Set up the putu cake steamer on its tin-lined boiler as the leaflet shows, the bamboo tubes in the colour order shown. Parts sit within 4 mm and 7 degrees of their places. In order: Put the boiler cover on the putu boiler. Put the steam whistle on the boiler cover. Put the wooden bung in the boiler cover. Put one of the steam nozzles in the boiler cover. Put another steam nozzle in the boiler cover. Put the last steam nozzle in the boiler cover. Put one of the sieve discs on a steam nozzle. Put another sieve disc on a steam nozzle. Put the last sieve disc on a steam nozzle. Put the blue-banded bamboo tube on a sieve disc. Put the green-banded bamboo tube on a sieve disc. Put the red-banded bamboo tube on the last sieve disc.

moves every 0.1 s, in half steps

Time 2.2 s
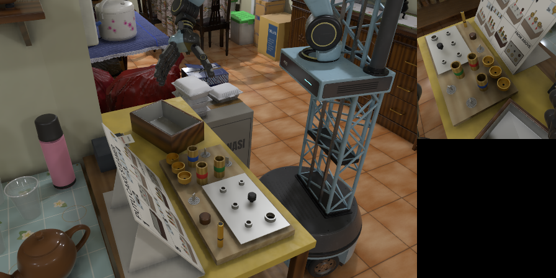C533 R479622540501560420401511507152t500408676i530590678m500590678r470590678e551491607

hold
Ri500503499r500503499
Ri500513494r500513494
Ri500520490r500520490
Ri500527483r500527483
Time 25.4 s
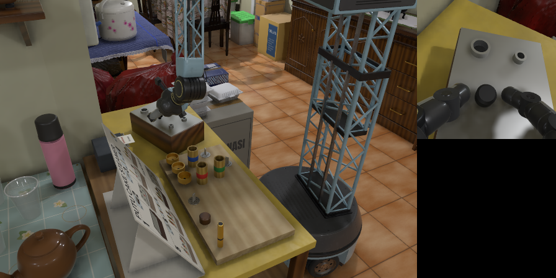C533 R452665552453565560568483571037t500468676i530622659m500529678r470621660e496513550

R513458472498494501500t500501500i500503497r500504496
R524462446498488501500
R534474422499480503500r500503497
R540484406499476503500r500504497
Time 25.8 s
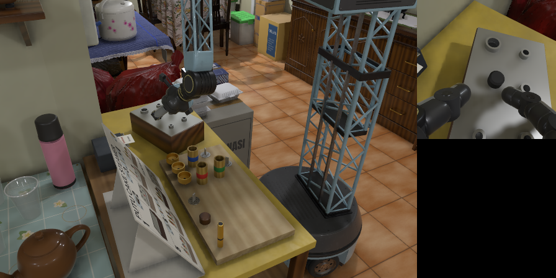C533 R457658539446565554560485578037t500469676i530622659m500529678r470622659e499506545

R544492401499470503500
R544498401499466503500r500502498
R543500403498464504500
R541500407498462504500
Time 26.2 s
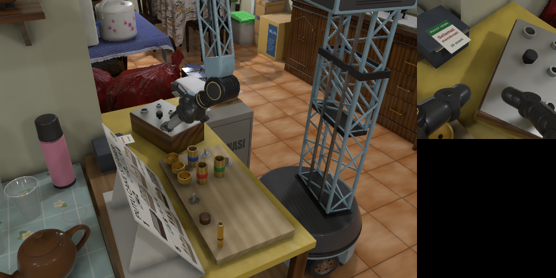C533 R465658518433564539540487591037t500469676i530622659m500529678r470625656e505505532

R540500413498462504500
R538502417498462504500
R536500418497462502500
R536500421497462502500
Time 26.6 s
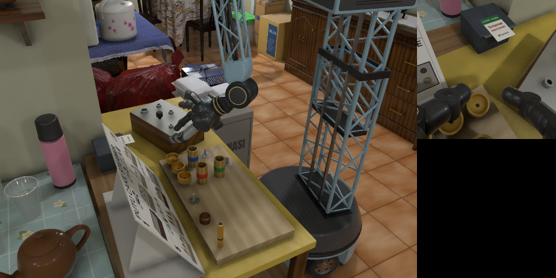C533 R473658500424563518514489598037t500469676i530622659m500529678r470625657e512505522

R534500422495462503500
R532500423494462502500
R532500426496462501500
R530500427496460501500
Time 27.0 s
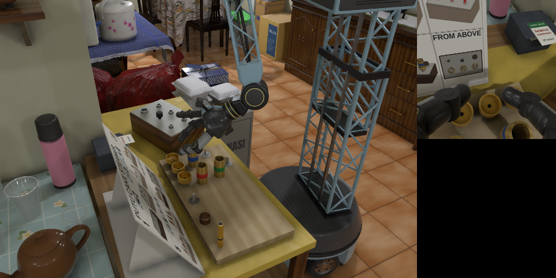C533 R480658483422562496487491599037t500469676i530622659m500529678r470625657e517504516

R530500427495460503500
R531498424494462502500
R532500423496462501500
R530500422496462501500
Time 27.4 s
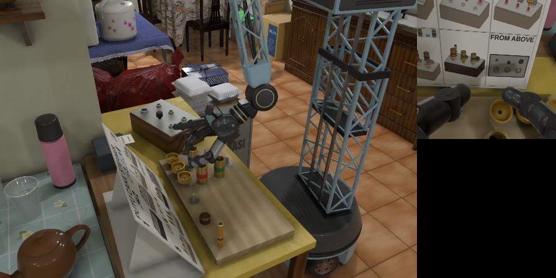C533 R487658466426561473461494592037t500469676i530622659m500529678r470625657e520505513

R531500421496460501500
R532500418494460499500
R532500416494462499500
R532500411494462499500
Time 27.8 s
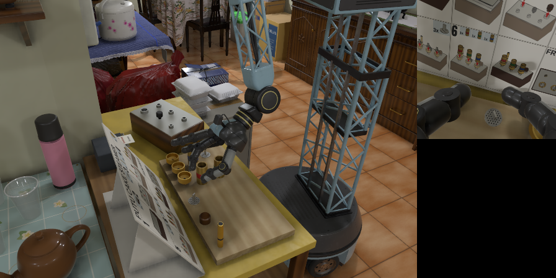C533 R494658448436560452438496578037t500469676i530622659m500529678r470625657e522506511

R536498406494462499500
R536498403494462499500e508508490
R537500401496464498500e512514485
R535504402496468498500e512518485
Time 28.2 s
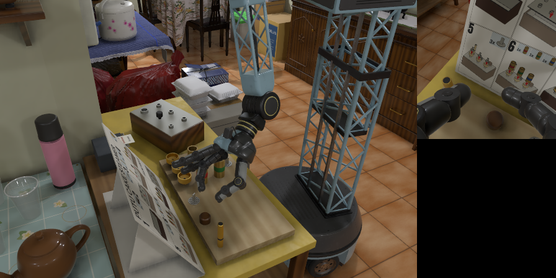C533 R502658428451559436420498560037t500469676i530622659m500529678r470625657e524508508

R531508414496474498500
R527512429496480498500
R518518447499488498500
R511520466499494498500
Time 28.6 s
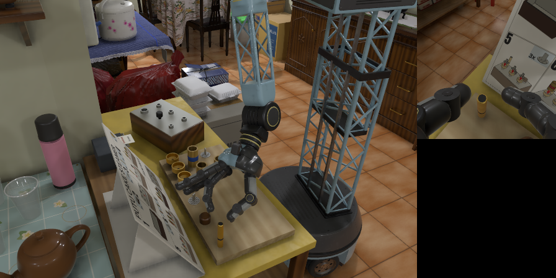C533 R507662414459558430413500550037t500469676i530622659m500529678r470625657e527513505

R504514485
R499504496
hold
hold
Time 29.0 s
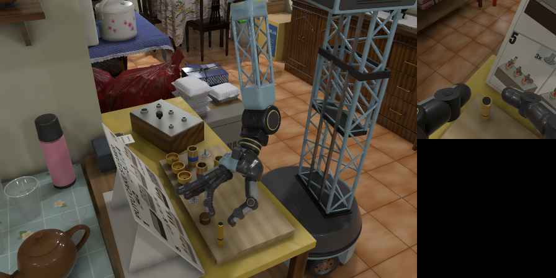C533 R508663412460558429413500549037t500469676i530622659m500529678r470625657e527515504

R497512499t500502500i500502498m500499501
R497526499m500499500
R497538499t500508498i500501499m500490497r500497503
R498540501t500502500i500503497m500498500r500499500
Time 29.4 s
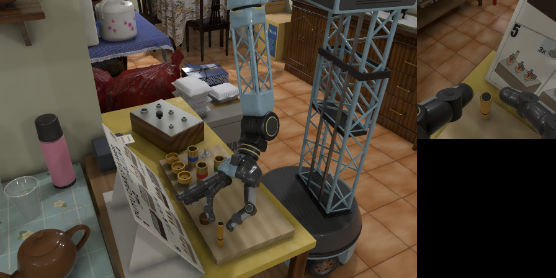C533 R507669412460558429413500549027t500473675i530621660m500524677r470624657e527520504

R498540501t500504499i500503497m500495499r500499501
R501536502t500499500i500505496m500502501r500501499
R500528500r500504496
R501518502i500503497r500503497
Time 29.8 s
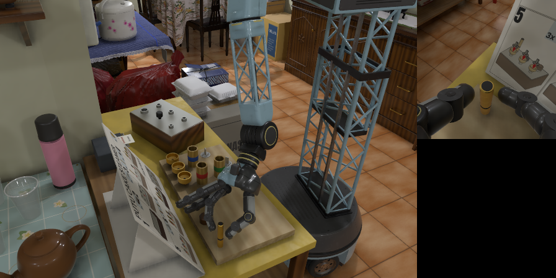C533 R507676412460558429413500549028t500473675i530624657m500525678r470622659e527528504

R500508500r500503497e507508493
Rr500504496
Rr500504496
R498498501
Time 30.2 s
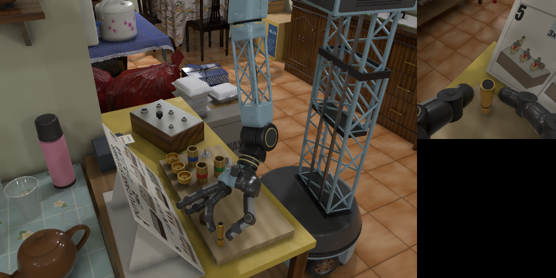C533 R507676412460558429413500549029t500473675i530625657m500525678r470622659e527528503

hold
hold
Rt500502500m500498500r500503497
Rt500504500m500496500
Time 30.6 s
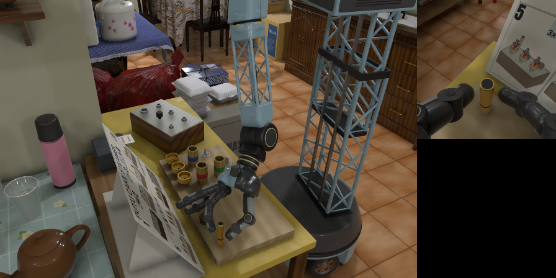C533 R507676412460558429413500549027t500473675i530625657m500524678r470622660e527529503

Rr500503497
Rt500504500m500496500
Rt500504500m500496500
Rt500504501m500496501
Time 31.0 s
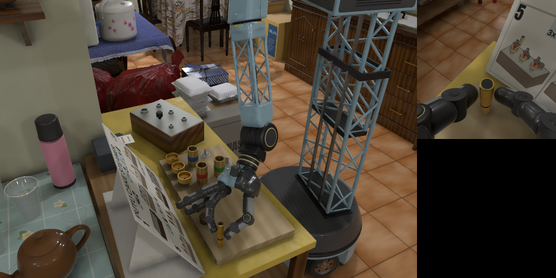C533 R507676412460558429413500549018t500478675i530625657m500519678r470621660e527529503

Rt500504501m500496501
Rt500504500m500495500
Rt500505500m500494500
Rt500503499i500499501m500495498r500503497
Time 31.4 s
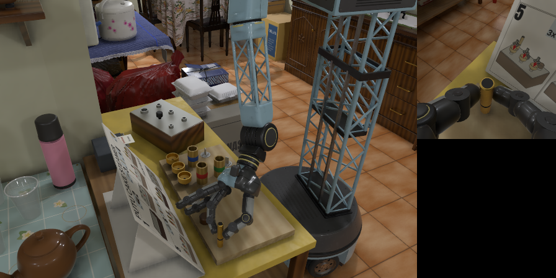C533 R507676412460558429413500549012t500481676i530625657m500517679r470621660e527529503

Rt500505498i500495505m500490496r500501499
Rt500508496i500493506m500486493r500496503
R500492500i500493506r500493505
R500478500t500509496i500492506m500486494r500493505
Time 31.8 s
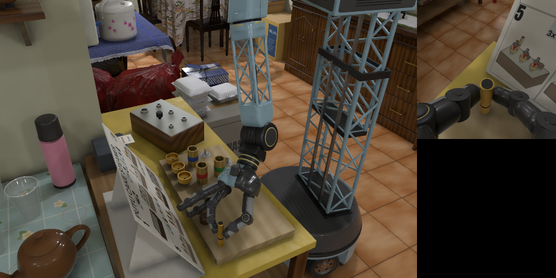C533 R507675412460558429413500549011t500482676i530618663m500515678r470611668e527528503

R497464507t500509497i500492506r500496502
R495454518i500492506m500486495
R488454539500502500500i500492505r500502499
R477458563500506500500i500493504
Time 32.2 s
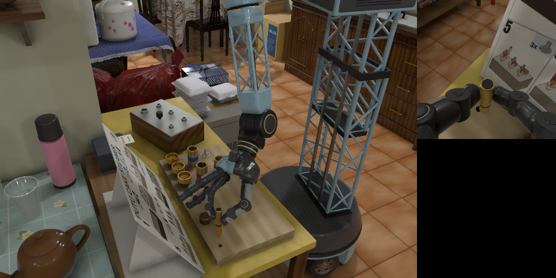C533 R505667418459558430414500550010t500482676i530607671m500515678r470605672e525519506

R470468585500510500500e470456535
R467476594500510500500i500494503e468462538
R466480600500512500500i500494503r500501499e466468542
R465484603500514500500i500494503e467476541
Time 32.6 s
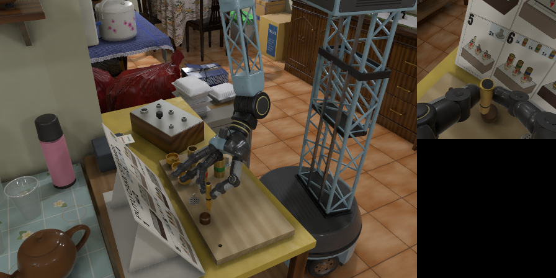C533 R499661438454558433418500557010t500482676i530600674m500515678r470606672e518511514

R465484603500516500500i500495502e467478544
R465486603500516500500e470480542
R463486602500516500500i500497501
R464486601500516500500
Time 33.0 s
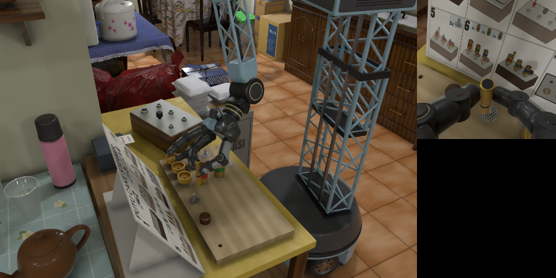C533 R491658459447558439425500566010t500482676i530595676m500515678r470603673e512506523

R465486603500518500500
R465486603500518500500e476484543
R464486601501518502500
R466486600501518502500
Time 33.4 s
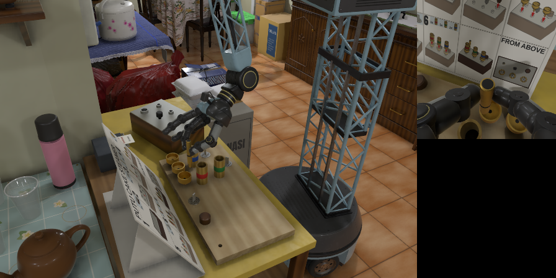C533 R484655480439558446434500575010t500482676i530595676m500515678r470603673e506502532

R467486602500518500500
R465486603500516500500e475486553
R464484601498516501500e479486548
R464486601500516500500e480486552
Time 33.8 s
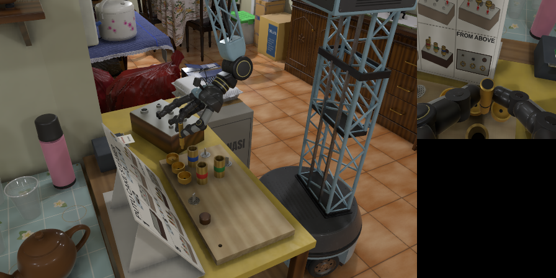C533 R478653499434558452442500581010t500482676i530595676m500515678r470603673e501499543

R464486601500516500500e479486558
R464486604501514502500e480486557
R467486597501512502500
R469488591500510500500
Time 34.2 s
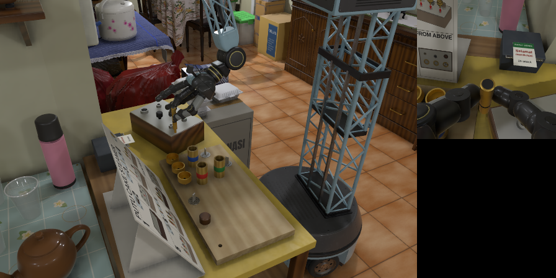C533 R470649523429558460451500587010t500482676i530595676m500515678r470603673e497496555

R473492578500508500500
R477494566500506500500
R483498550500504500500
R489504534e496506515
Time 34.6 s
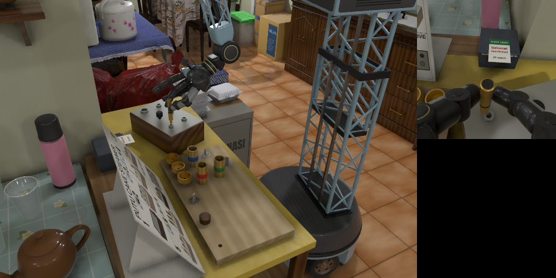C533 R465649535428558463454500589010t500482676i530595676m500515678r470603673e494494566

R493506519e498508504
hold
hold
hold
R503506501
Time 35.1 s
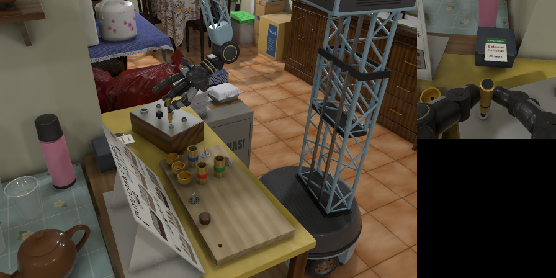C533 R465649537428558463454500589010t500482676i530595676m500515678r470603673e494495566

R503510501
R500510500
R500506500
R500506500
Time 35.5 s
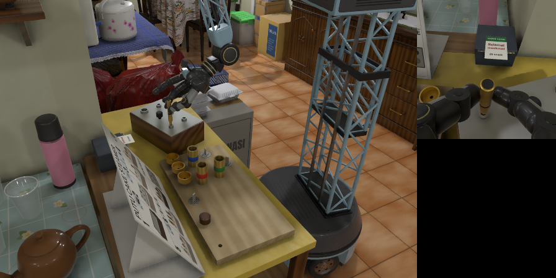C533 R465651537428558463454500589010t500482676i530595676m500515678r470603673e493497566

R500508500
R500510500
R501512502
R501512502
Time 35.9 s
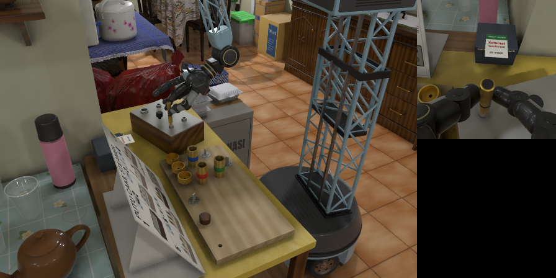C533 R465653537428558463454500589010t500482676i530595676m500515678r470603673e493499566

R500512500
R500510500
R500510500
hold
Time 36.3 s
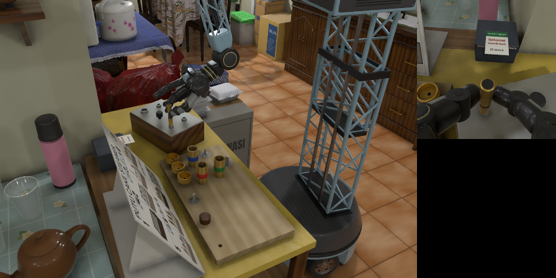C533 R465656537428558463454500589010t500482676i530595676m500515678r470603673e492502566

hold
hold
Rt500507498m500489496r500503498
Rt500502499m500496499r500501499
Rt500499500m500501500r500501500
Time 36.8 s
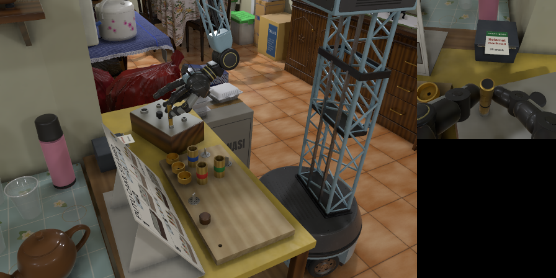C533 R465656537428558463454500589012t500481676i530595676m500516678r470601674e492502566

hold
R500502500t500499500m500501500
Rr500501500
Rt500497500i500504498m500503500r500502499
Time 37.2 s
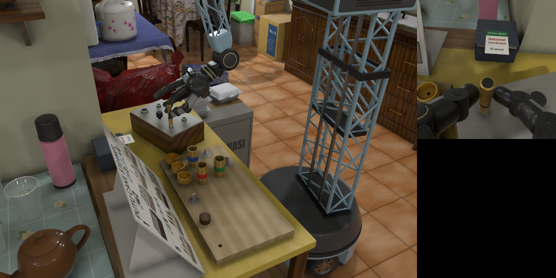C533 R465656537428558463454500589015t500479676i530595676m500518679r470604673e492502566

Rt500493499i500512494m500507499r500508495
Rt500494500i500520489r500508494
Rt500497500i500520488m500504500r500513490
Ri500515489r500509493
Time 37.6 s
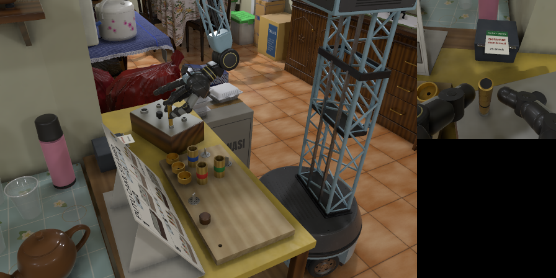C533 R465656537428558463454500589026t500474676i530617664m500524678r470610668e492502566

Ri500509492
Ri500505496r500514488
hold
hold
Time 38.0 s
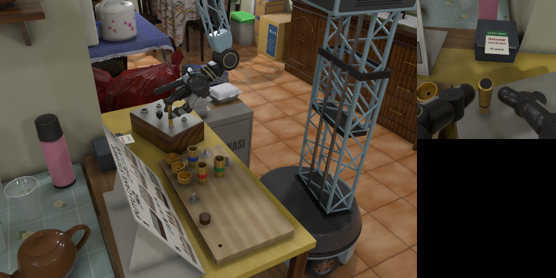C533 R465656537428558463454500589027t500474676i530621660m500524678r470619662e492502566

R500480500t500496500i500505496m500503500r500508493
R500458500t500493500m500507500r500505496
R501432497t500490500i500502498m500510500r500505496
R503420491502500499500r500501499e525412495
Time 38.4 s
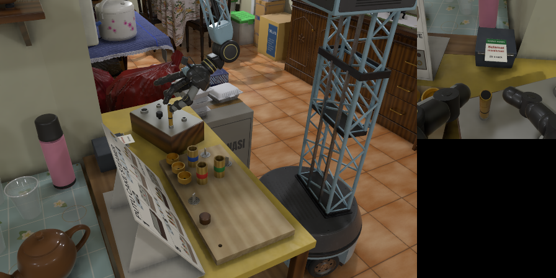C533 R465646537428558463455500589042t500467676i530624657m500532678r470625657e494494567

R510416464504502495500e540400473
R520426433506502491500e550402452
R528458406507502488500r500502498e550432430
R532494394507504486500r500502498
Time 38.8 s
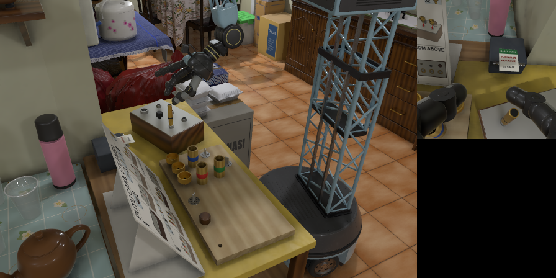C533 R470634522431564466456500590047t500464676i530625657m500535678r470623658e503476558

R533524388509504484500
R533534388510504483500
R533538391511504481500
R534538393511506481500r500503497e550506406
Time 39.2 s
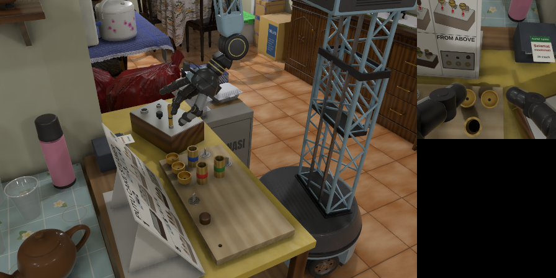C533 R476642500439574473459499591048t500464676i530624657m500535678r470623659e510476541

R532538394511506481500e556510404
R533538391511504481500e561512404
R531538392512504478500
R532538397510504479500
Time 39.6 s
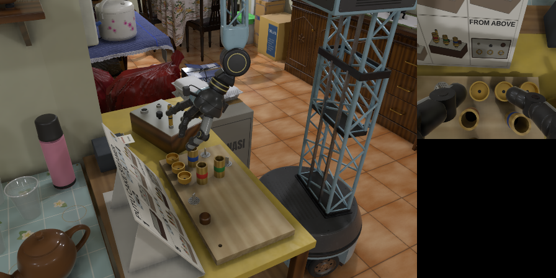C533 R482649480448583480461497592048t500464676i530624657m500535678r470622659e522480521

R530534408509504482500
R525528418507504486500
R521522428507502488500
R518520447505502489500
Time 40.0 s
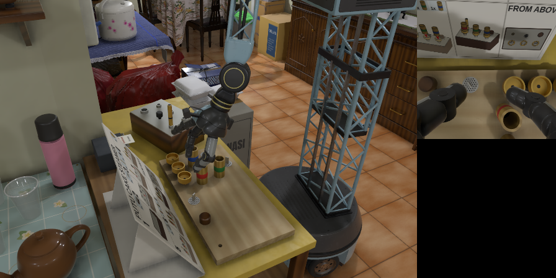C533 R488657461458590487463496593048t500464676i530624657m500535678r470622659e537485504

R513514462503502493500
R507510471502502496500e560518453
R508510473502500496500e554518459
R509512467502500496500e533520473
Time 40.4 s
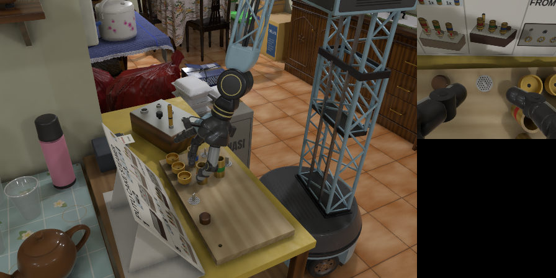C533 R490659455461592489464496593048t500464676i530624657m500535678r470622659e549489494

R508512468502500496500e497520495
R508514466501502494500e461520517
R514528449504502492500e433536533
R521542431505502489500
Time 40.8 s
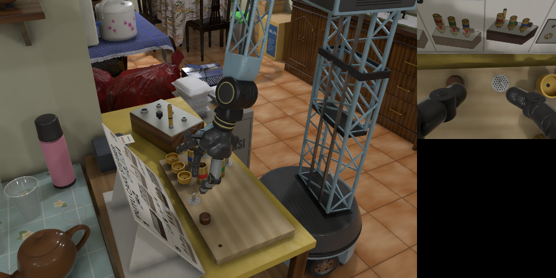C533 R493664445465593492465495594048t500464676i530625657m500535678r470622659e543494496

R522552425504502488500
R517554436503502491500
R513552458501502494500
R509546477
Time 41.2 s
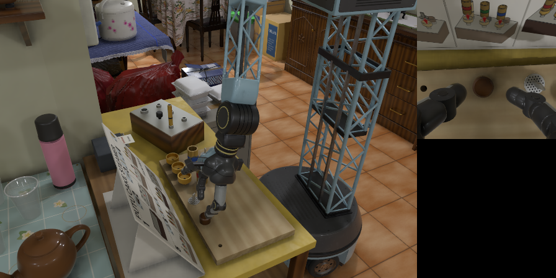C533 R496675434471596495467495594048t500464676i530625657m500535678r470622659e534511499

R503530491
R501510497497498499500
hold
hold
